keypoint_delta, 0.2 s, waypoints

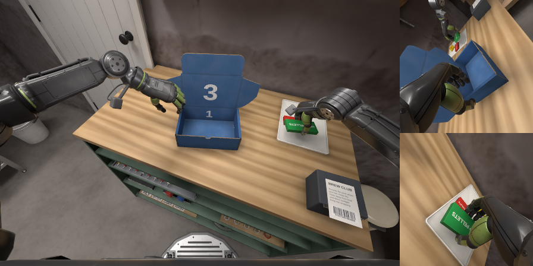R 385 481 417, 20 98 -3, 9 1 100, 51, tips 15 13 124, 21 79 125, 4 79 125, -13 76 121, -27 76 109. L -104 419 435, 11 97 24, -99 9 9, 40, tips 14 -19 124, 21 -74 125, 4 -74 125, -13 -75 122, -27 -77 109. Base. Head 0 52. Camera 559, 0 79 62, 100 0 0

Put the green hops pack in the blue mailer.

R461480492516500532480500500t500512499i500492499m500497500r500499500l500500500 L500499500494501500503501499t500500500i500500500m500500500r500500500l500500500 B500500500 E500500
